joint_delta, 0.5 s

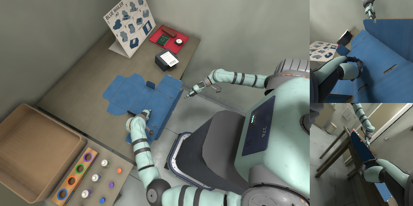R joints -19 37 -5 113 94 -48 -50, 312 -254 749, 23 26 -94, 63 70 34, 0, tips 28 66 80, 24 92 102, 4 34 54. L joints 50 28 -56 72 96 -58 -31, 494 31 757, 0 -5 -100, -17 98 -5, 0, tips 28 -66 79, 25 -92 102, 4 -34 54. Torso joints 260. Base. Camera 354 274 1574, 16 -40 -91, -89 -46 5

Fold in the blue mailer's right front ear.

R666594451412586383545500t500501499i500500500m500499500 L506494485487483492512501t500500500i498521504m500499500 B500500500
